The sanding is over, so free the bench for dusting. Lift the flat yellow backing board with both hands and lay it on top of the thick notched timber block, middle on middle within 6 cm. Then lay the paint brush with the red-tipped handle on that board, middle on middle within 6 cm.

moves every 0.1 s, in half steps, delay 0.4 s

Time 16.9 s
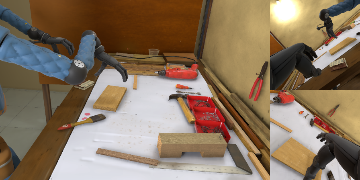C525 R479612518500600500598500482096t517470612i531623612m506624614r480624610e453576444 L409603574554584493417555510040t517481624i526425624m506425624r485424621e295544597

Re514442504
Re511442506
Re508442509
Re505442512
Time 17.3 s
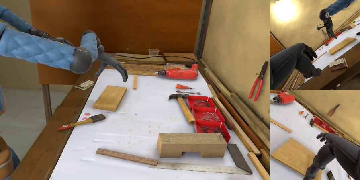C525 R479612518500600500598500482096t517470612i531623612m506624614r480624610e456566443 L409603573554584493417555510040t517481624i526425624m506425624r485424621e295544597

Re502460509
hold
R497498497500500500500
hold
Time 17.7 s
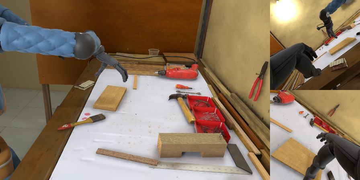C525 R479612518500600500598500482096t517470612i531623612m506624614r480624610e459550444 L409603573554584493417555510040t517481624i526425624m506425624r485424621e295544597

L497498497
hold
R499496499 L499496499
Re503504503 Le504500502
hold
R500496497e506514500 L499496499e503502503
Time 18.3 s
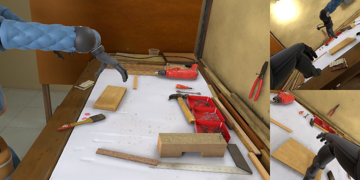C525 R479612518500600500598500482096t517470612i531623612m506624614r480624610e460548445 L409603573554584493417555510040t517481624i526425624m506425624r485424621e295544597

Re508516501 Le504502504
Re510520502 Le504502504
Re510520502 Le504502504
R499494499e510522502 Le503502503
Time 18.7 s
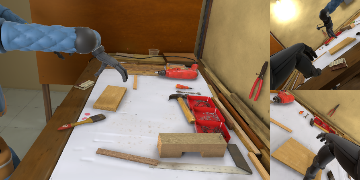C525 R479611518500600500598500482096t517470612i531623612m506624614r480624610e460549445 L409603573554584493417555510040t517481624i526425624m506425624r485424621e295544597

Re510526502 L497496497e503504503
Re511524504 Le503504503
Re511526504 Le503504503
Re511526504 Le501504501
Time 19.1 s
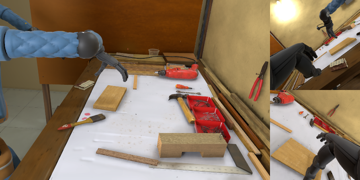C525 R479611518500600500598500482096t517470612i531623612m506624614r480624610e462553444 L409603573554584493417555510040t517481624i526425624m506425624r485424621e295544598

Re510524505 Le503506500
Re510524505 L499498499e503506500
R499498499e511524506 Le503506500
Re509522508 Le503506500
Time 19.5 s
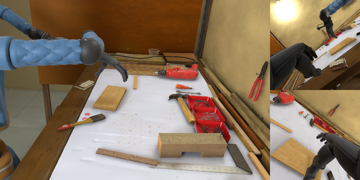C525 R479611518500600500598500482096t517470612i531623612m506624614r480624610e465559444 L409602573554584493417555510040t517481624i526425624m506425624r485424621e295544599

Re508518506 L499498499e503506500
R499496499e505514506 Le503506500
Re504514504 L497500497
hold
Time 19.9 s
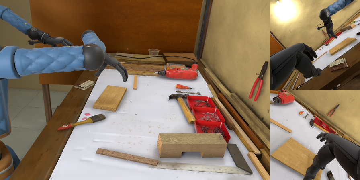C525 R479612518500600500598500482096t517470612i531623612m506624614r480624610e467563444 L409603573554584493417555510040t517481624i526425624m506425624r485424621e295545599

R499500499
hold
hold
hold
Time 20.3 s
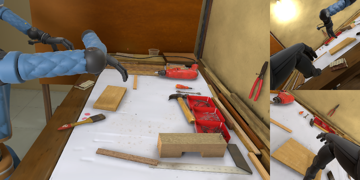C525 R479611518500600500598500482096t517470612i531623612m506624614r480624610e469566445 L409603573554584493417555510040t517481624i526425624m506425624r485424621e294546598

hold
R499514499e500500506
R499534499e500498503
R500558500e501514504
R499572499e503532503
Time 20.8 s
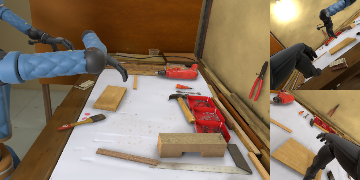C525 R479612518500600500598500482096t517470612i531623612m506624614r480624610e468567445 L409603573554584493417555510040t517481624i526425624m506425624r485424621e294546598

R499566499e501534507
R499546499
R499522499
R499506499
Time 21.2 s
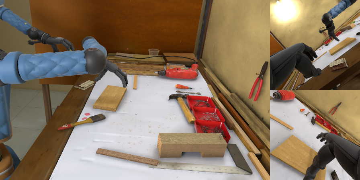C525 R480621518500600500598500482096t517470612i531623612m506624614r480624610e469567445 L409603573554584493417555510040t517481624i526425624m506425624r485424621e294546598

hold
hold
hold
hold
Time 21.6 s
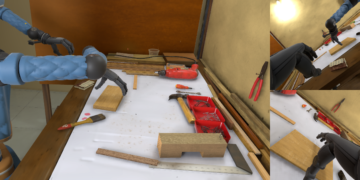C525 R480630518500600500598500482096t517470612i531623612m506624614r480624610e469573445 L409603573554584493417555510040t517481624i526425624m506425624r485424621e294546598

hold
hold
R497496500
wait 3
R497510497
R496524496501500499500t500501502i500496503m500497503r500497502
R496530496t500505504i499494505m500494504r501495504
R497526497i499494504m500494504
R499520499t500504502i499493505m500494504r501495504
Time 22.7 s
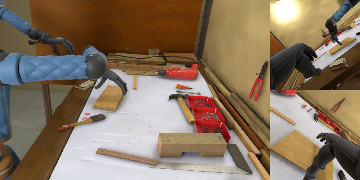C525 R479630518500600500598500482096t517470612i531623612m506624614r480624610e469573446 L409603573554584493417555510040t517481624i526425624m506425624r485424621e294546598

R499514499i499493504m500495503r501495504
R499506499i499493504m500495503r501494503
Rt500501500i500498501m500495503r501494503
Rt500503500m500495503r501494503
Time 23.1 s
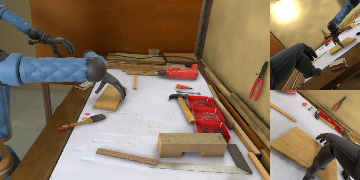C525 R479636518500600500598500482096t517473615i530618617m506619617r481620613e469576446 L409603573554584493417555510040t517481624i526425624m506425624r485424621e294546598

Rt500504501m500495503
Rt500504502m500495502r500501500
Rt500504503m500499500
Rt500504503
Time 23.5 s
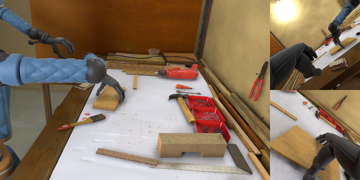C525 R479638518501600500598499482096t517476617i530613620m506613621r481613617e469577446 L409603573554584493417555510040t517481624i526425624m506425624r485424621e294546598

Rt500506503m500500499
Ri500495502m500498501r500499500
Rt500511503i499491504m500495502r500498501
Rt500518504i499487505m500492502r500497501
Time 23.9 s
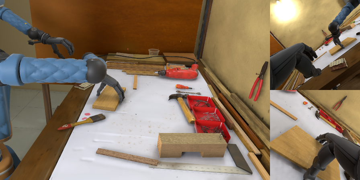C525 R479638518501600500598499482096t517481619i530614620m506611623r482612619e469577446 L409603573554584493417555510040t517481624i526425624m506425624r485424621e294546598

R499500501500496500500t500523505i499486505m500491502r500497501
R497502503501490501500i499486504m500491501r500496501
R497500505501482501500t500520504i499486504
R497500508500476503500i499487504r500497501
R497500508500472503500t500521504i499488504e502492490
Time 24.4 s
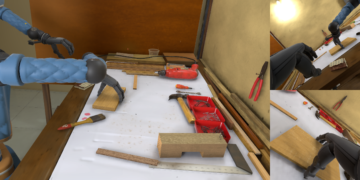C525 R479638518501600500598499482096t517485620i530612621m506610623r482611619e469577446 L409603573554584493417555510040t517481624i526425624m506425624r485424621e294546598

R495500510500470503500
R496500511501468501500
R496500511501468501500
R496500511500468503500
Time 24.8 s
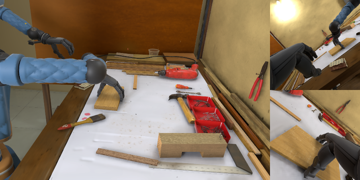C525 R479638519501600500600499493096t517485620i530611621m506610623r482610619e469577444 L409603573554584493417555510040t517481624i526425624m506425624r485424621e294546598

R495500510499468501500
R497500508500472500500
R497500505501478501500
R497500503500484503500t498519504i500486504m500491502
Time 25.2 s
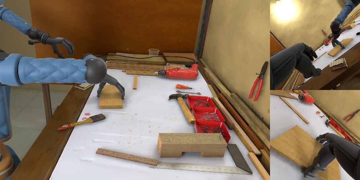C525 R478638522501600501599499515096t518486621i530612621m506610623r482610619e470575441 L409603573554584493417555510040t517481624i526425624m506425624r485424621e294546598

R497500503499488501500t499511503i500492503m500494501r500498501
Rt500502500i500499500m500499500r500499500
R497502500t501500500i500501500m500501500r500501499
Rt500499499i500502499m500502499r500502499
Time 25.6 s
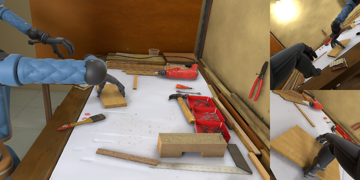C525 R478638524501600501594499534096t518486621i530612620m506610623r482611619e470575438 L409603573554584493417555510040t517481624i526425624m506425624r485424621e294546598

Rt500498499i500502499m500502499r500503499
Rt500498498i500502498m500503498r500503498
Rt500494497i501504496m500506496r500505497
Rt499494498i500503498m500506496
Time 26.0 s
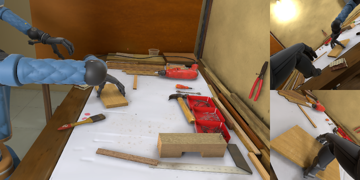C525 R478638524501600500592499538096t518484620i530614620m506612622r482612618e470576438 L409603573554584493417555510040t517481624i526425624m506425624r485424621e294546598

Ri500501499
R500484497t499493498i500503498m500505497r499505496
R500462497t499494497i500504497m500504497r499505496e500478497
R509438486503502500500t500504501i499494504m500494504r501493505e501468483
R525418465503506500500t500509504i499488508m500488508r501489508e501464459
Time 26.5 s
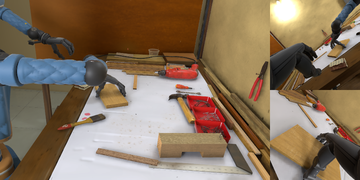C525 R478639524500600500592500539096t518478617i530618616m506618618r481617615e470576438 L409603573554584493417555510040t517481624i526425624m506425624r485424621e294546598

R545424442503518503500i499488507m500488507r501488507
R559448424507534505500t500507503i499488505m500488504r501488503
R568472414508544503500i499489503m500488502r501493501
R571484411510546502500t500507502e493502434
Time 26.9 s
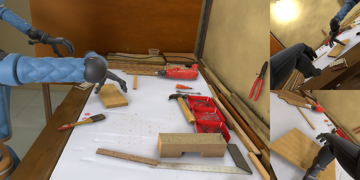C525 R479629522500600501593499538096t517476617i530617617m506618618r481617616e470570433 L409603573554584493417555510040t517481624i526425624m506425624r485424621e294546598

R571492411510546502500t499507503r500495500e491502441
R569494409510546502500t499500500i500498500m500499500e489506445
R568494411510548499500t500505501i500495501m500498500e489508451
R568492411511548498500i500501500m500500499e489510457
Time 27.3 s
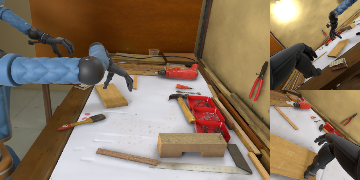C525 R492619506499600507599500512096t517486621i529601624m506601624r482604621e469568418 L409603573554584493417555510040t517481624i526425624m506425624r485424621e294546598

R569494412510546499500i500501500m500501500e488506462
R568494411509546498500m500501500
R566492412509546495500
R566494412509546495500
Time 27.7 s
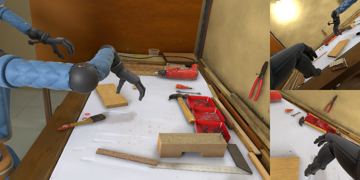C525 R508619486502599515597502477089t517491623i528596625m506598625r483599621e466570405 L409603573554584493417555510040t517481624i526425624m506425624r485424621e294546598

R568492414509546495500
R566492412507546493500
R565492413508546491500
R566492415508546491500e504496507
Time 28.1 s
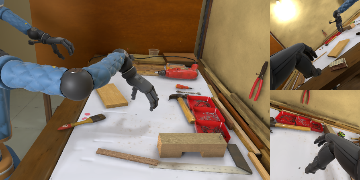C525 R522618469509598520586503448088t517494623i528598625m506599624r483599621e464571400 L409603573554584493417555510040t517481624i526425624m506425624r485424621e294546598

R566494415506546492500e507494517
R565490416505546490500e511498525
R565492416504546489500e515500535
R566492418504546489500
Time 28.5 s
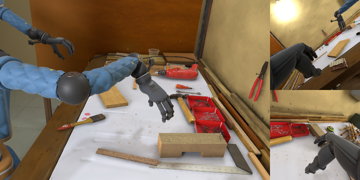C525 R539617448522595522559504420088t517494623i528598625m506599624r483599621e462572397 L409603573554584493417555510040t517481624i526425624m506425624r485424621e294546598

R558492427502542490500
R543494443501532492500
R526494466500520494500
hold
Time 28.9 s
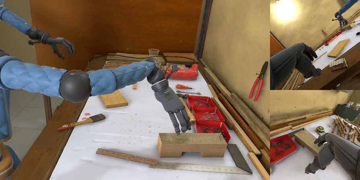C525 R554616428535592515528505404088t517494623i528598625m506599624r483599621e465571403 L409603573554584493417555510040t517481624i526425624m506425624r485424621e294546598

hold
R496496501
hold
hold
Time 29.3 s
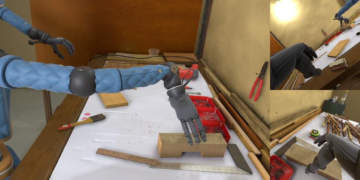C525 R563615417541591509507506400088t517494623i528598625m506599624r483599621e467572410 L409603573554584493417555510040t517481624i526425624m506425624r485424621e294546598

hold
R494496502
hold
R496494501
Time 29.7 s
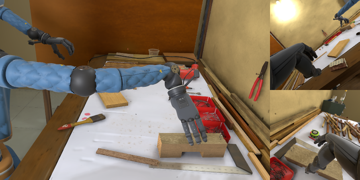C525 R563615417541591508508506400088t517494623i528598625m506599624r483599621e467572410 L409603573554584493417555510040t517481624i526425624m506425624r485424621e294546598

hold
hold
R499512501
R498530504
R500548506500500497500
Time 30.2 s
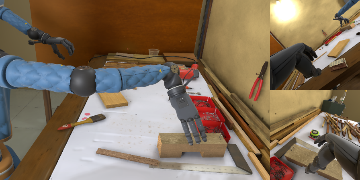C525 R563615418541591508508506400088t517494623i528598625m506599624r483599621e467572410 L409603573554584493417555510040t517481624i526425624m506425624r485424621e294546598

R498554504t500504500i500497500m500497500r500496500
R499548501t500506500i500495500m500495500r501494500
R497536500t499506500i500495500m500495500r501494500
R496526501t499506500i500496500m500495500r501494500
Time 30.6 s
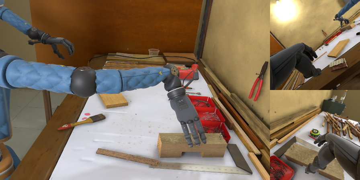C525 R563619418541591508508506400088t517494623i528598625m506599624r483599621e467573411 L409603573554584493417555510040t517481624i526425624m506425624r485424621e294546598

R496518498t500506500i500495500m500495500r501494500
R497506500t500506500i500495500m500495500r501494500
Rt500505500i500495500m500495500r501494500
R496496501t500505500i500495500m500495500r501494500
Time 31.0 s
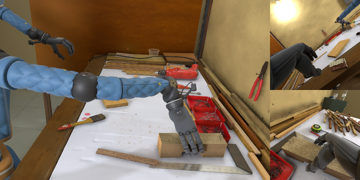C525 R564631419542590508508506400076t517501623i528593625m506594624r483593621e468578412 L409603573554584493417555510040t517481624i526425624m506425624r485424621e294546598

Rt500505500i500495500m500495500r500495500
R496496498t500500501i500501500m500495500r500495500
Rt500499500i500501500m500495500r500495500
R496496498t500506500i500497500m500499500r500499500
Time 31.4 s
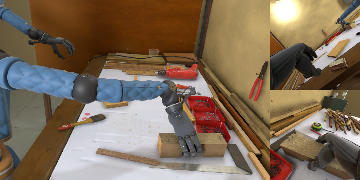C525 R564633419542590509508506400065t517507623i527588625m506589624r484586621e468579412 L409603573554584493417555510040t517481624i526425624m506425624r485424621e294546598

R496496498t501519498i499490499m500497499
Rt502531495i499484499m500494499
Rt502533494i499482499m500492499
Rt503533493i498480498m500490498r500499500
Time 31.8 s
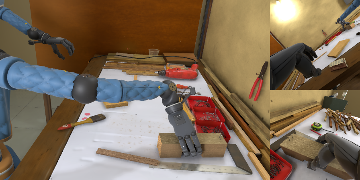C525 R564633419542590509508506400061t517508624i527586625m506583625r485579621e468579412 L409603573554584493417555510040t517481624i526425624m506425624r485424621e294546598

Ri498479497m500489498r500496500
hold
Rr500496500
hold
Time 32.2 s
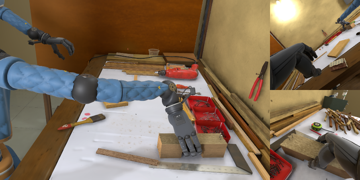C525 R564633419543590509508506400056t516512623i527586625m506583624r484580621e468579412 L409603573554584493417555510040t517481624i526425624m506425624r485424621e294546598

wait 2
R496494498
hold
Rt504533493i498480498r500496500
R496488498
R496474498e504486507
R496454501r500498500
R494436502
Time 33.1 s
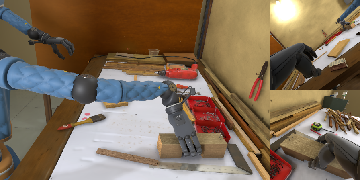C525 R564633418542590509508506400056t516511623i527585624m506582624r485577621e468579412 L409603573554584493417555510040t517481624i526425624m506425624r485424621e294546598

R490422509500498500500
R480412523499496501500i498478497m500495499
R469422538500486500500
R458450553500474500500
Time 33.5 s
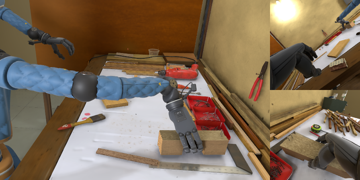C525 R564625418542590508508506400054t516512623i527586625m506579624r485577621e467575410 L409603573554584493417555510040t517481624i526425624m506425624r485424621e294546598

R452474561500466500500i498476497m500499500r500497499
R449488566500464500500
R449494566500464500500e490498474
R450494568500462500500e493496483
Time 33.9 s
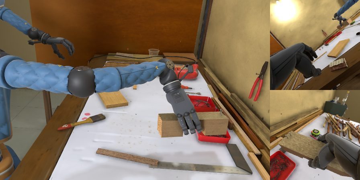C525 R558611426541590512518505402051t517514623i527586624m506576623r485577621e465571405 L409603573554584493417555510040t517481624i526425624m506425624r485424621e294546598

R449492566501462501500e493498483
R449492566501462501500e494500487
R449496566500464500500e496502493
R450492568500464500500
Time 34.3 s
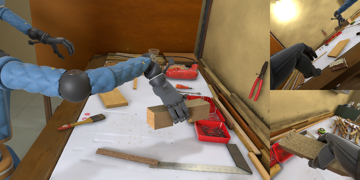C525 R548611441536590523544505411051t517514623i527586624m506577624r485577620e463571397 L409603573554584493417554510040t517481624i526425624m506425624r485424621e294546598

R451494565500464500500
R452494566500462500500
R450494568500462500500
R450494568501464501500
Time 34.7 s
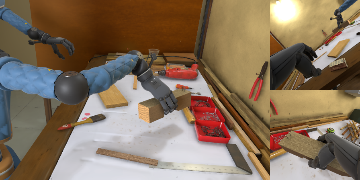C525 R539610455530590531565505424051t517514623i527586624m506577624r485577620e461571395 L409603573554584493417555510040t517481624i526425624m506425624r485424621e294546598

R452498566501464501500
R452506564500464500500
R455526558500470500500e509502519
R460548554500478500500e511504525
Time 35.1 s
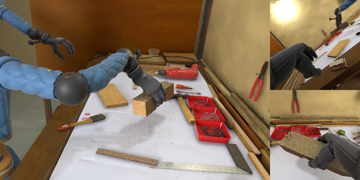C525 R528611470520590538583505445051t517514623i527586624m506577624r485577620e461571394 L409603573554584493417555510040t517481624i526425624m506425624r485424621e294546598

R469558541500488500500e511512525
R482560522e509516519
R493550507e505514512
R497534500501500499500e504510510
